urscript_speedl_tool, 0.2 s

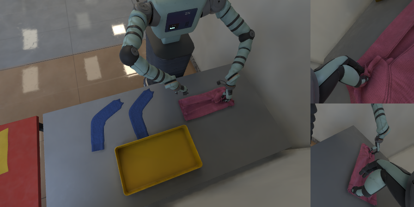R 215 895 459, 0 100 0, 100 0 5, 37, tips 13 15 104, 18 64 105, 3 65 105. L 556 975 461, -5 99 13, -31 -14 94, 0, tips 13 -35 103, 17 -49 105, 3 -46 104. Base. Camera 998, 4 92 39, 100 -4 0

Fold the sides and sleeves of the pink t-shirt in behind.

speedl(in_tool([0.000, 0.000, 0.000, 0.00, 0.00, 0.00]), a=5) # right
rq_move(137) # right
set_thumb([0.000, 0.000, 0.000]) # right
set_index([0.000, 0.000, 0.000]) # right
set_middle([0.000, 0.000, 0.000]) # right
speedl(in_tool([0.000, -0.009, -0.013, 0.13, -0.03, -0.01]), a=5) # left
rq_move(203) # left
set_thumb([-0.004, 0.026, 0.001]) # left
set_index([0.002, -0.012, -0.001]) # left
set_middle([0.000, -0.019, 0.002]) # left
set_base([0.000, 0.000, 0.00])
